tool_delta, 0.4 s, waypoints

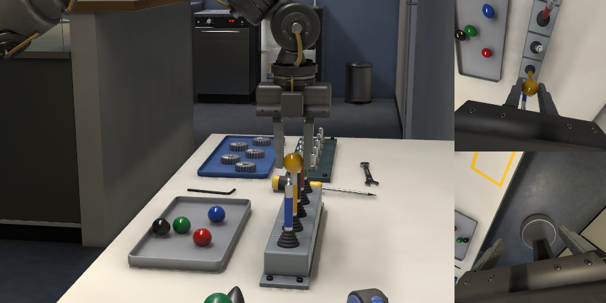R -401 184 951, 0 100 0, -82 0 -57, 110. L 100 297 1145, 0 100 0, 99 0 -17, 31. Camera 456, 0 24 97, 100 1 0

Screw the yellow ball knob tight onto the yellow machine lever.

R500500500 L500500499500500609469
